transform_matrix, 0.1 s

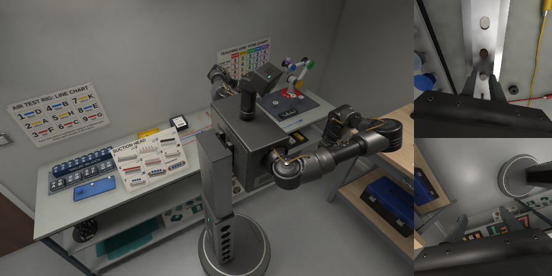R 493 -106 256, 0 0 -100, -100 10 0, 71. L 373 579 50, 0 0 -100, -33 -94 0, 28. Base. Camera -375 -651 1248, 25 68 -69, 91 -40 -7
right matrix: -0.096 -0.995 -0.001 0.493 -0.995 0.096 0.001 -0.106 -0.001 0.001 -1.000 0.256; gripper: 0.071
left matrix: 0.944 -0.329 -0.001 0.373 -0.329 -0.944 0.003 0.579 -0.001 -0.002 -1.000 0.050; gripper: 0.028
base: 0.000 0.000 0.000

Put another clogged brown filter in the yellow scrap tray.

right matrix: -0.096 -0.995 -0.001 0.493 -0.995 0.096 0.002 -0.106 -0.002 0.002 -1.000 0.256
left matrix: 0.944 -0.329 0.000 0.373 -0.329 -0.944 0.004 0.579 -0.001 -0.003 -1.000 0.059
